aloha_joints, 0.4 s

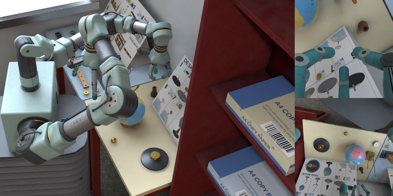R joints 129 9 -65 104 -92 132 152, 251 8 427, 0 0 -100, 0 100 0, 142, tips 0 -82 147, 71 41 147, -71 41 147. L joints 94 44 -78 88 -136 133 97, 537 282 198, 0 0 -100, -19 98 0, 34, tips 0 25 147, 21 -13 146, -22 -12 147. Torso joints 311. Base. Camera 243 -1192 1533, 12 70 -70, 99 -11 7
[1.644, 0.770, -1.357, 1.542, -2.377, 2.317, 1.695, 0.24, 0.000, 0.025, 0.147, 0.021, -0.013, 0.146, -0.022, -0.012, 0.147, 2.244, 0.161, -1.137, 1.821, -1.610, 2.308, 2.652, 1.00, 0.000, -0.082, 0.147, 0.071, 0.041, 0.147, -0.071, 0.041, 0.147, 0.311, 0.000, 0.000, 0.000]

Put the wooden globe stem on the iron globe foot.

[1.470, 0.875, -1.309, 1.477, -2.414, 2.174, 1.814, 0.24, 0.000, 0.025, 0.147, 0.021, -0.012, 0.146, -0.022, -0.013, 0.147, 2.243, 0.163, -1.137, 1.822, -1.610, 2.309, 2.650, 1.00, 0.000, -0.082, 0.147, 0.071, 0.041, 0.147, -0.071, 0.041, 0.147, 0.311, 0.000, 0.000, 0.000]
